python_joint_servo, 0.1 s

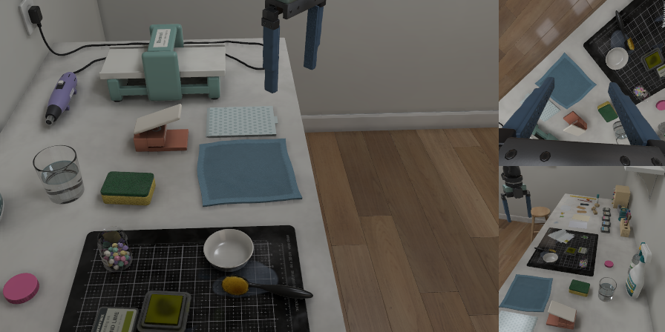R joints 38 104 -82 94 105 -96 58, 489 80 321, 0 0 -100, 0 100 0, 80. Torso joints 626. Camera 106 581 676, 52 -55 -65, -73 -68 -1
arm.servo_j([0.669, 1.819, -1.436, 1.647, 1.830, -1.682, 1.010])
arm.gripper.move(0.080)
torso.move(0.626)

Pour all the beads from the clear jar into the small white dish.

pass
